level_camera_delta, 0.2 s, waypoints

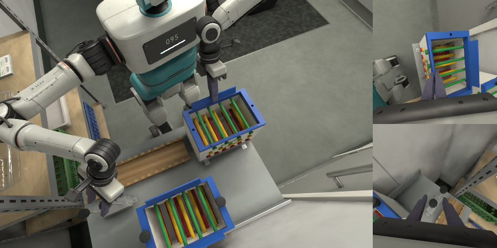R -308 637 -20, -37 81 -45, -79 -2 61, 50. L 79 646 368, 13 94 -32, 36 -35 -86, 5. Base. Camera 912, -4 93 37, 100 4 0

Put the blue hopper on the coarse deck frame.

R500500500 L500501500500501500514 B500500500
